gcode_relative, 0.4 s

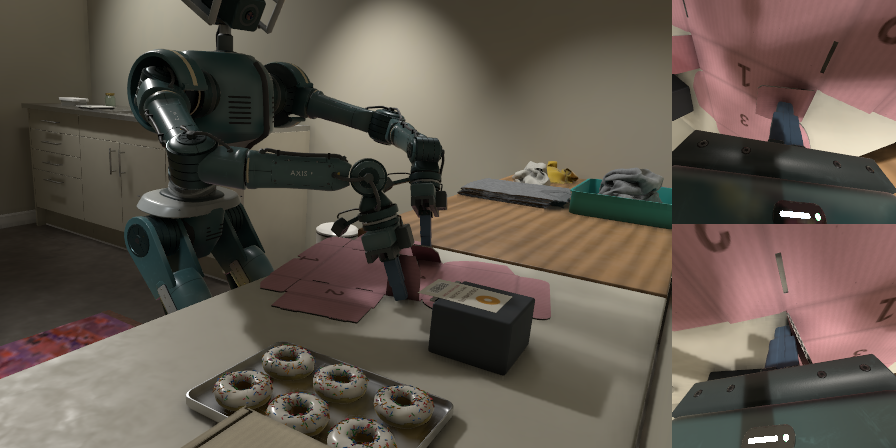R 641 -244 815, 34 7 -94, -19 98 0, 0. L 600 -22 841, 25 -37 -89, -17 89 -42, 0. Base. Camera 982 -1088 1157, -48 84 -24, 86 50 5

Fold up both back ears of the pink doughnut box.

T2 G91 G1 X1.6 Y-9.2 Z-15.3 A2.9 B0.5 C0.0 S0.0
